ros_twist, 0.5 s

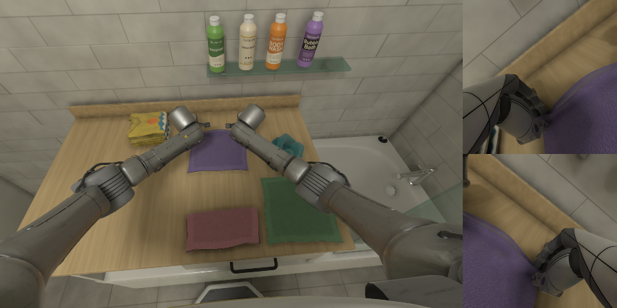R 808 -111 877, 1 0 -100, 100 0 1, 5, tips 18 45 131, 24 65 134, 6 67 134, -11 65 131. L 818 106 876, 1 1 -100, -100 -1 -1, 5, tips 18 -43 131, 24 -64 133, 6 -66 134, -11 -65 131. Base. Head -5 52. Camera 164 -6 1588, 59 -5 -80, -8 -100 0

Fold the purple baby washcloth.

right_twist: {linear: {x: -0.003, y: 0.001, z: -0.001}, angular: {x: 0.00, y: 0.01, z: -0.01}}
right_gripper: {position: 0.000}
right_thumb: {thumb_x: 0.000, thumb_y: 0.004, thumb_z: 0.000}
right_index: {index_x: 0.000, index_y: -0.002, index_z: 0.000}
right_middle: {middle_x: 0.000, middle_y: -0.005, middle_z: 0.000}
right_ring: {ring_x: 0.000, ring_y: -0.003, ring_z: 0.000}
left_twist: {linear: {x: -0.004, y: -0.002, z: 0.001}, angular: {x: 0.00, y: 0.00, z: -0.01}}
left_gripper: {position: 0.000}
left_thumb: {thumb_x: 0.000, thumb_y: -0.006, thumb_z: 0.000}
left_index: {index_x: -0.001, index_y: 0.006, index_z: 0.000}
left_middle: {middle_x: 0.000, middle_y: 0.005, middle_z: 0.000}
left_ring: {ring_x: 0.000, ring_y: 0.007, ring_z: 0.000}
cmd_vel: {linear: {x: 0.000, y: 0.000}, angular: {z: 0.000}}
head: {pan: 0.00, tilt: 0.00}
